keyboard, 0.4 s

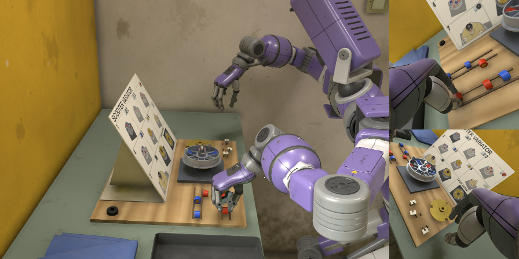R 124 508 1379, 0 100 0, -88 0 -48, 29, tips 15 25 124, 23 69 126, 6 69 125, -10 40 66. L 95 620 909, 0 100 0, 100 0 5, 1, tips 15 -35 124, 16 -60 125, 6 -44 71, -10 -40 63. Base. Camera 657, 1 40 92, 100 -2 0

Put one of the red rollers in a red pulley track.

L> a7 r40 w31 i1 e1 x1 index 0 1 0 middle 0 0 -3 ring 0 -1 -3
